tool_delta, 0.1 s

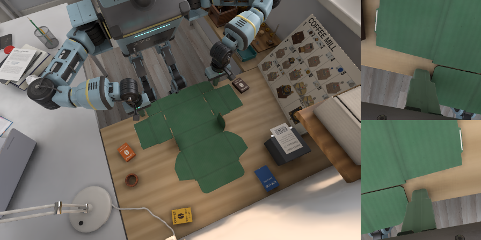R -234 804 393, 1 100 -1, -92 0 -40, 0. L 132 804 557, 0 100 -2, -91 -1 -41, 0. Base. Camera 816, -5 91 40, 100 6 0

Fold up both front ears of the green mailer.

R498493500500499500501 L497504499500499500500 B500500500
